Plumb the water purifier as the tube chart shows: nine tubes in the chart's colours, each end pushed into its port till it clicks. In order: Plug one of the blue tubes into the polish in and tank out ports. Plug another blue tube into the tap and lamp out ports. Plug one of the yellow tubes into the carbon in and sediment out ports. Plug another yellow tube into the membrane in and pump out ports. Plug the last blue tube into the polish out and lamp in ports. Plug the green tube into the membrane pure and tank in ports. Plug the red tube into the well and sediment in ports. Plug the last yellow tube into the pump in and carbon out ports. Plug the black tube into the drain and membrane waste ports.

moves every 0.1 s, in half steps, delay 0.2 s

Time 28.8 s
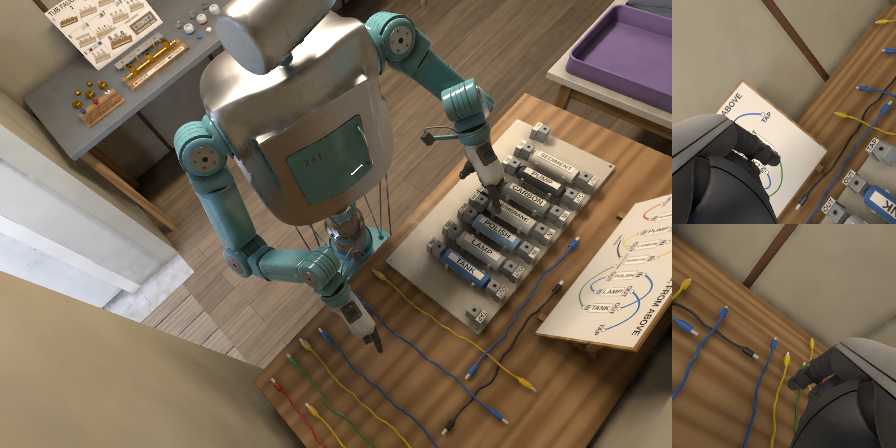C561 R475731302500600500552500414072t515488623i516605624m506544574e402715348 L548701368500600500449500586072t515512623i516394624m506457574e554704437

hold
hold
hold
R499498498498496501500t500501500i500499500
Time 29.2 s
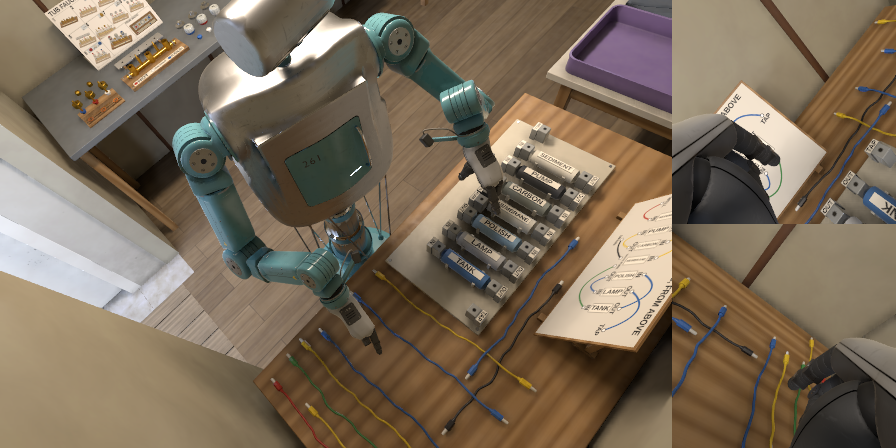C561 R475731301500600500552500414072t515488623i516605624m506544574e402715348 L547701367500600500449500586072t515512623i516394624m506457574e554703436

R499494498496492501500t500506502i500494502
R499488496494484502500t500511501i500489501
R496486495492478503500t500515501i500485501
R494482494488472502500i500489500
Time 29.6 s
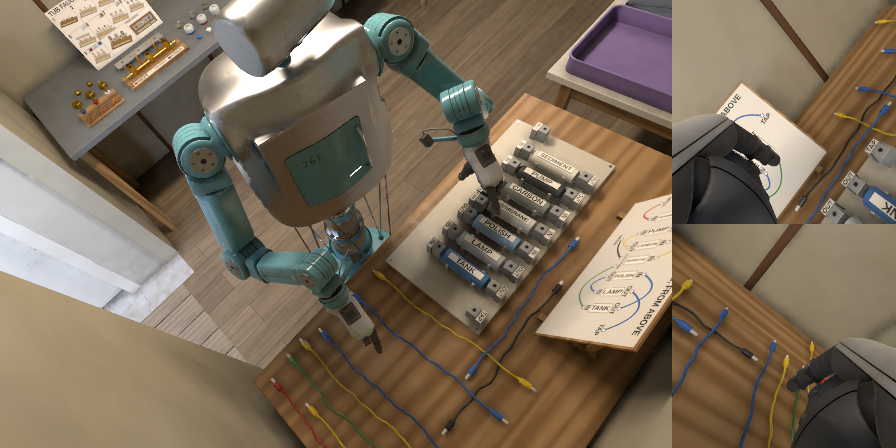C561 R475730301500600498555499417067t515491624i516602625m506544574e402715347 L547701367500600500449500586072t515512623i516394624m506457574e554703436

R496478493486468503500t500510500i500490500
R495476491486466503500t500511500i500488500
R495478491487466504500t500512500i500489500
R495478491487468504500t500510500i500489500
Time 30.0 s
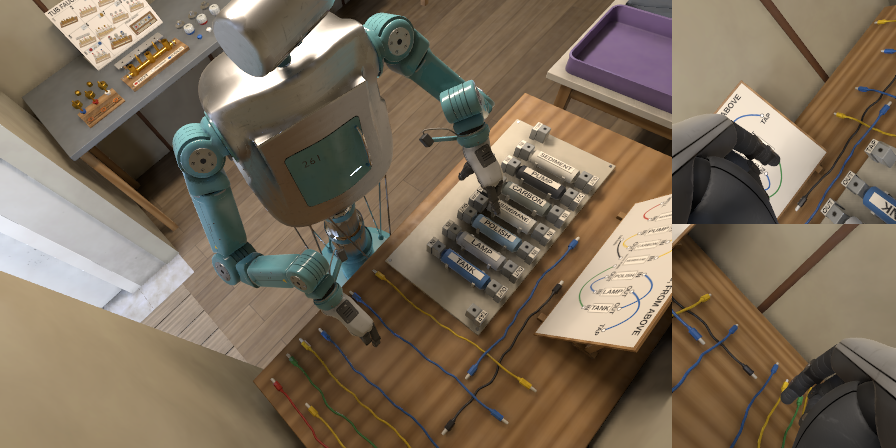C561 R474726299499599489572493431043t515507625i516585626m506544574e397713344 L547701367500600500449500586072t515512623i516394624m506457574e554704436

R495478491486466503500t500509500i500495500
R495478491486466503500t500509500i500494500
R493478492486466503500t500501499i500494499
R493478492486466503500t501514497i501481496m500500498
